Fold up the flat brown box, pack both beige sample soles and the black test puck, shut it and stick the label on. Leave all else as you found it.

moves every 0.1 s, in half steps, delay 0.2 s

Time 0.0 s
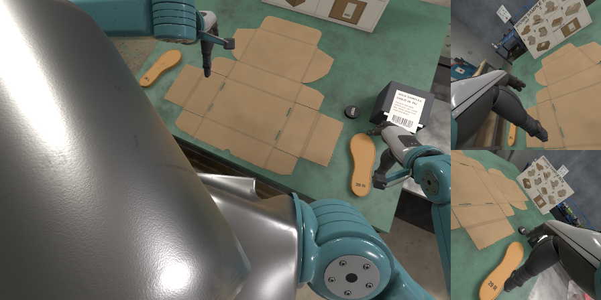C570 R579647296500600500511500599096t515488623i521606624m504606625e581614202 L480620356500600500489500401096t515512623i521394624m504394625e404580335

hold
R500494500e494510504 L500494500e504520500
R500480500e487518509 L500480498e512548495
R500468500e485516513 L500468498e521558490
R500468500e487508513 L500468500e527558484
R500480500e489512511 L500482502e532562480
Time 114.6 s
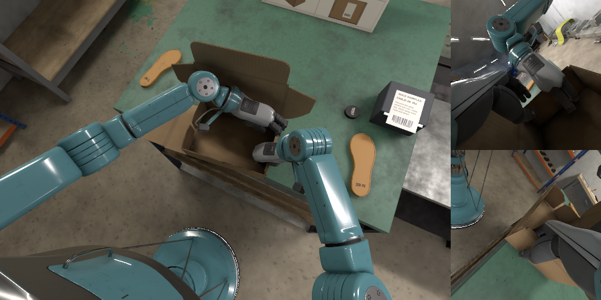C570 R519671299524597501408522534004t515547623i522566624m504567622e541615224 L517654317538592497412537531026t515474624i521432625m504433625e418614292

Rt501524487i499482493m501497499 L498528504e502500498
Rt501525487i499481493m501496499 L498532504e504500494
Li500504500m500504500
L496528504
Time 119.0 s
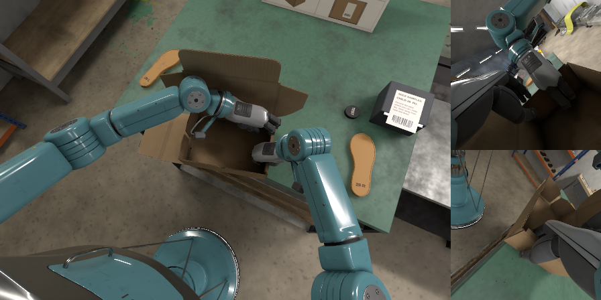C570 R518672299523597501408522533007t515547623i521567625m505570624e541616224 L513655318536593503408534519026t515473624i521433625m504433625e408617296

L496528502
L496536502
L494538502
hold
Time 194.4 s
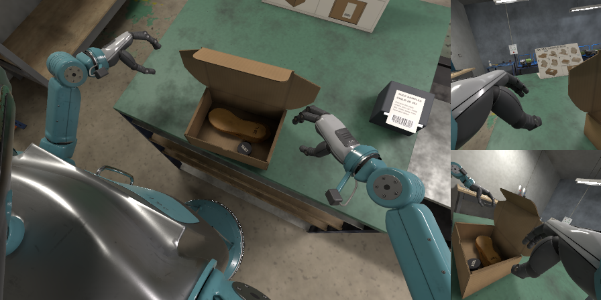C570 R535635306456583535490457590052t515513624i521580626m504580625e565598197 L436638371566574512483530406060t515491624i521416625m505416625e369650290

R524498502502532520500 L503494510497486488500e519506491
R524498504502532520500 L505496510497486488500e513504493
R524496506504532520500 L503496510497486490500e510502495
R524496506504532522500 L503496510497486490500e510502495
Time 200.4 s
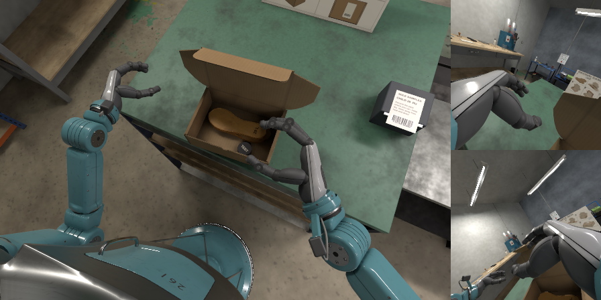C570 R504607287409511539533465587052t515513624i521580626m504580625e576612186 L437632348575544549551509414060t515491624i521416625m505416625e395653245

R476572494468494475500e488522503
R498576506466506475500e488524503
R517572513466518477500e486524501
R534564521469528480500e486522499
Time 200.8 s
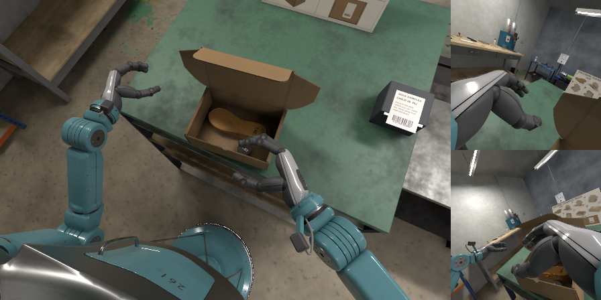C570 R498622286411534529524480595052t515513624i521580626m504580625e573617187 L437632348575544549551509414060t515491624i521416625m505416625e395653244

R548552526475538484500e484522499
R560542529481546486500e484522499
R568528529487550489500e484522499
R574516528493552491500e484522499
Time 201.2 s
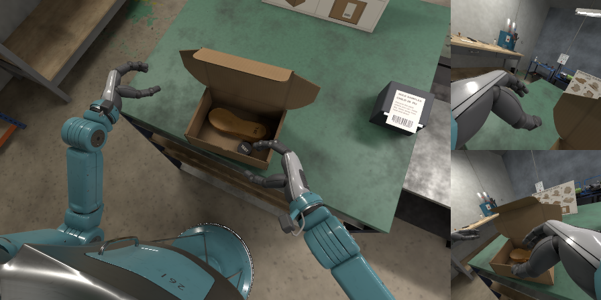C570 R509635291425550543546494588052t515513624i521580626m504580625e570621186 L437632348575544549551509414060t515491624i521416625m505416625e395653245

R577506522498552496500e484520499
R575498516502552498500e486518499
R569490511506548500500e486518499
R566484507510544501500e486516499
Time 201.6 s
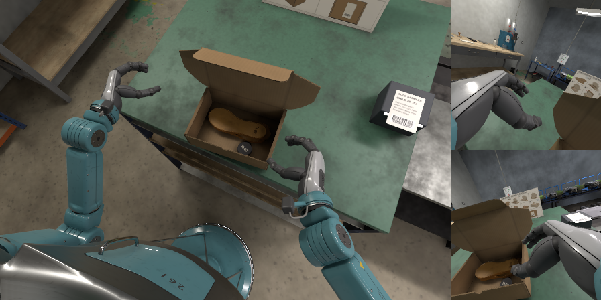C570 R528636297450554568578494562052t515513624i521580626m504580625e567625186 L437632348575544549551509414060t515491624i521416625m505416625e394653244

R558484503512540501500e488514499
R548484498512534501500e490510499
R538484497510526501500e492510499
R530486498508520501500e494508502
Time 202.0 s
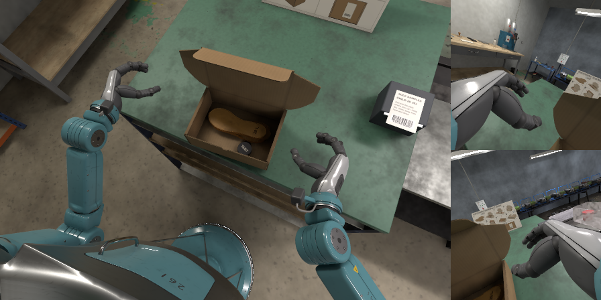C570 R539633298468548582591491540052t515513624i521580626m504580625e565627186 L437632348575544549551509414060t515491624i521416625m505416625e394653244

R520490498506514500500e496506502
R510494499504508500500e496502500
Re498502500
hold
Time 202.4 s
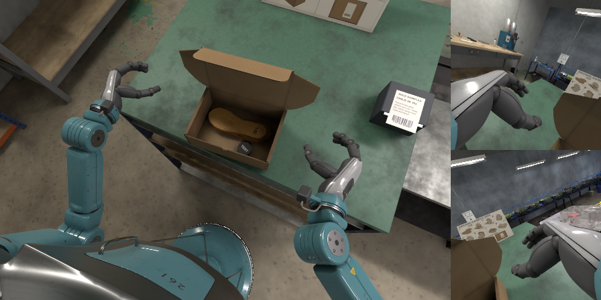C570 R544631298477544587595490530052t515513624i521580626m504580625e564628186 L437632348575544549551509414060t515491624i521416625m505416625e395653245

hold
hold
hold
R513504535t500502500i500498500m500498500 L513500511t500498500i500502500m500502500e495498516
R527508570t500505500i500495500m500495500 L528500522500502500500t500492500i500507500m500507500e487496533
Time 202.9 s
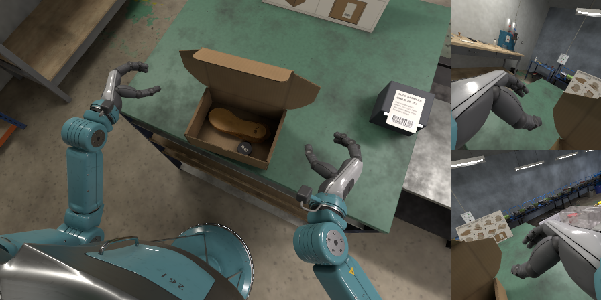C570 R544631298477544587595490530052t515513624i521580626m504580625e564629186 L437632348575544549551509414060t515491624i521416625m505416625e395653245

R531508589502494502500t500505500i500495500m500495500 L537502539502508498500t500488500i500512500m500512500e472490552
R527510588504488504500t500505500i500494500m500495500 L540504549502512494500t500488500i500511500m500512500e463486565
R521508586508482503500t500504500i500494500m500495500 L543506562505518492500t500496500i500502500m500501500e466480574
R512508579510480503500t500504500m500495500 L543510566505522490500t500501500i500501500m499501500
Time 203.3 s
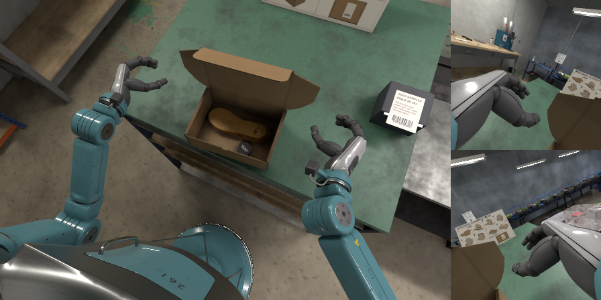C570 R550632314473542587594491533042t515518625i521575626m504575625e563630197 L444632355578542546547509412039t515480624i521427625m505426625e390651255

R506506549508486503500t500504500 L528506546t500498500i500502500m499502500
R501502516t500505499i500496499m500498499 L511502517502506496500t500495499i500506499
Rt500501500i500500499m500499500 L500498500t500498500i500502500m500501500
Rt500501500i500501500 L498500498500500500500t500497500i500502500m500501500
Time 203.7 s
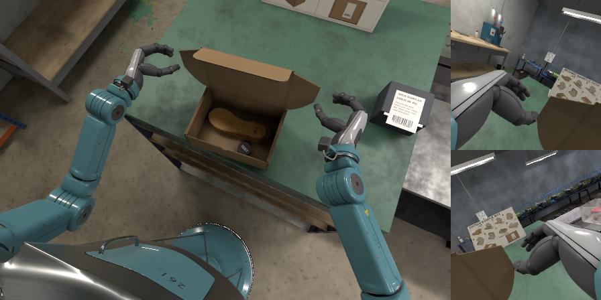C570 R551634325464538585590491542032t515523624i521570625m504570625e563630204 L451633365584537538538510408034t516478624i521430625m504429625e387648265

Rm500501500 Lt500492498i500505499m501503499
Lt500499500i500501500m500501500
R498500502 L504500498t500502500i501498500
R479500510 L521500494
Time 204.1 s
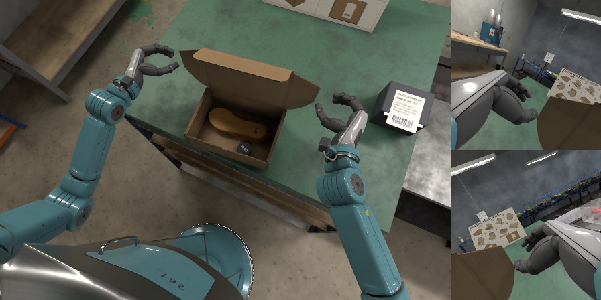C570 R551633325464537586590491542032t515523624i521571625m504571625e563630204 L451633364584537538538510408026t516473623i521433625m504431625e387648265

R460500519 L541500487e522502498
R450502522 L551500484e520502502
R454500521 L547498484e518500503
R471500512 L531498490e510500503
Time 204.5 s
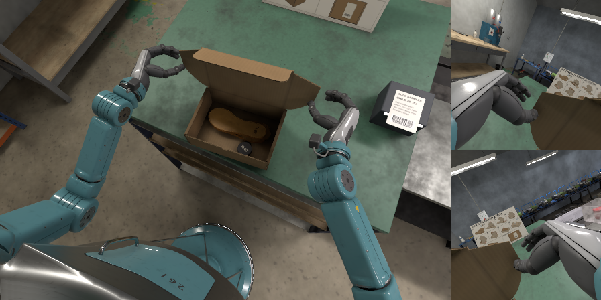C570 R544633328464538586590491542032t515523624i521571625m504571625e559633208 L458633362584537538538509408031t515476624i522430625m504430625e391648264

R490498505
R498500500
R500500500
hold
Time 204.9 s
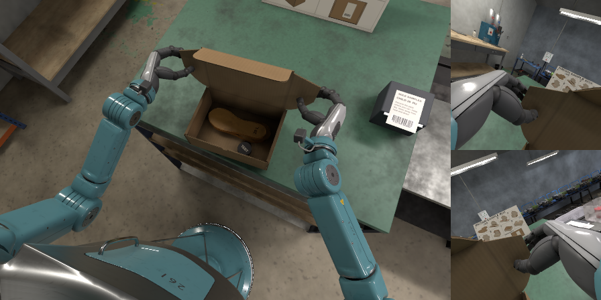C570 R540633330464538586590491542032t515523624i521571625m504571625e557634211 L462633361584537538538510408031t515476624i522430625m504430625e392648265

hold
L500502500
R502500500
L500502500
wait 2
R498500500t500505500i500495500m500496500 L500500498t500496500i500504500m500505500
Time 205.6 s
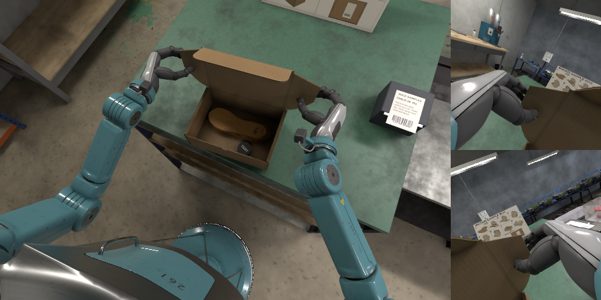C570 R541633330464537586590491542032t515523624i521571625m504571625e557634211 L462633361584537538538510408031t515476624i522430625m504430625e392648265

R496500498 L498500496e488498503
R496500496t500505500i500495500m500496500 L498500494m500505500e482498505
R496500496t500504500i500495500m500496500 L498500494t500497500i500504500m500505500e484498505
R496500496t500504500i500495500m500496500 L500500494m500505500
R496500496t500504500i500494500m500495500 L500500494t499497500i500504500m500505500
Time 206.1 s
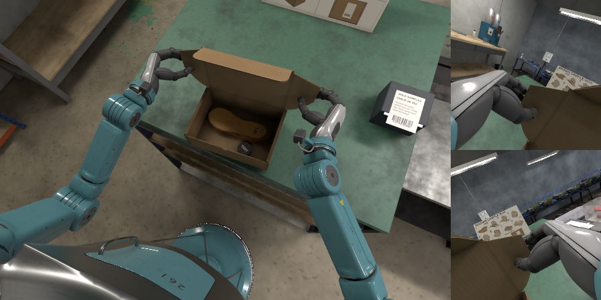C570 R540633329464538586590491542023t515529624i521566626m504567625e557634210 L461633360584537538538510408023t516473624i522434625m504435625e390648265

R496500496t500504500i500494500m500495500 Lt499497500i500504500m500505500
R496500496t500504500i500494500m500495500 L498500496t500497500i500504500m500505500
R496500496t500504500i500500499m500495500 L498500494t500497501i500504501m500505500
R496500494t500504500m500495500 L498500494t500497501i500504501m500503500
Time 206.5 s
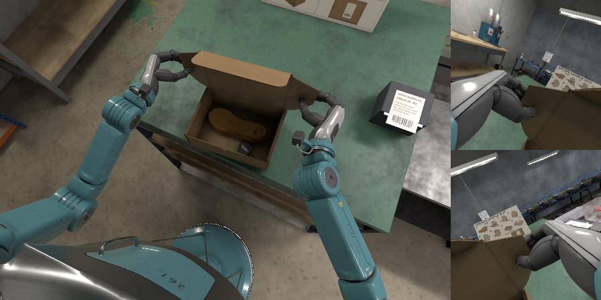C570 R539633328464537586590491542012t516533624i521559626m504561625e556635210 L461633359584537538538510408015t515469624i522439625m504441625e389648265

R496500494t500499500m500497500 L500500494t500496500i500505500m500500499
R496500496t501512496i499490498m501496498 L500500494t500494499i500507499
Rt502524490i499482494m501492495 Lt501493498i499506498m501504499
Rt504533483i498477490m501489493 Lt502480493i498513495m501508497
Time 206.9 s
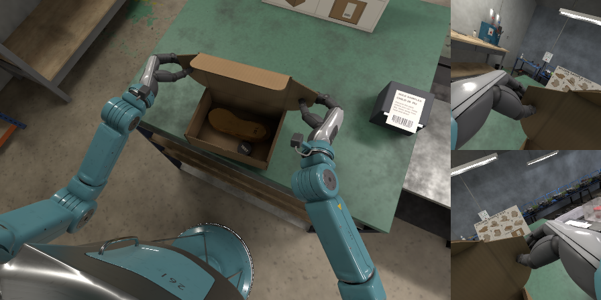C570 R539633327464537586590491542009t515535625i521560625m504558626e556635209 L461633358584537538538510408009t515467625i522443626m504443625e389648264

Rt504530484i499482491 Lt504469486i498519490m501512495
Rt504529485i498483492m500490495 Lt504467483i499519490m500511494
Rt504527486 Lm500511495
Ri500482491 Lt505469485i499516492
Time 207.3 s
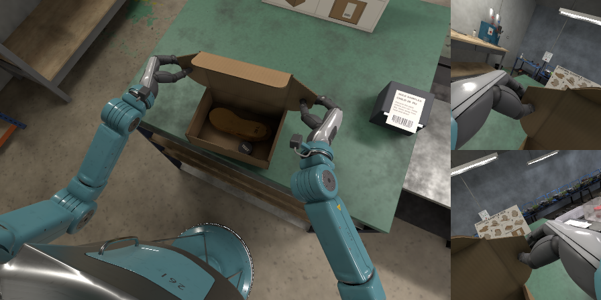C570 R538633327464537585590491542000t515541623i520553624m505556624e556635209 L462634357585537538537509408000t515463624i520449624m505446625e389648264

hold
Lm501511494
Le485494509
L498498500e460484525
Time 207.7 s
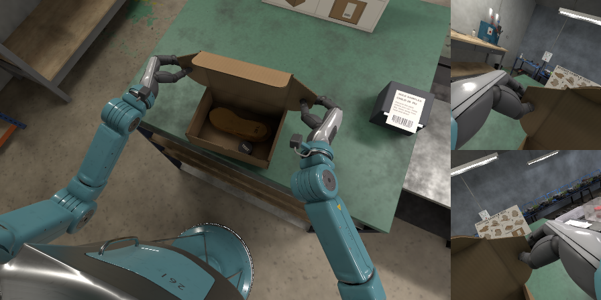C570 R538633327464538585590491542000t515540623i522553624m504556624e556635209 L462634357585537538537509408000t515462623i521449624m503446625e389648264

Le447474536
Le445470540
Le447464542
Le451462542
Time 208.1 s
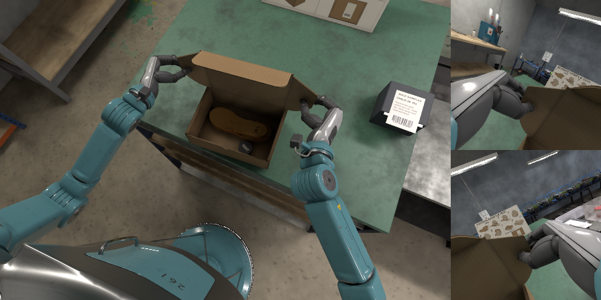C570 R538633327464537585590491542000t515540623i522552624m504556624e556635209 L462633357585537538537510408000t515462623i522449624m503447625e379644270

R491500491502510500500 L499500488500490498500e481486515
R473500480504526500500e452536500 L504502468502474496500e526524472
R458500473506534500500 L512500453504466494500m502512493
R446500476508532503500 L522500446505468492500
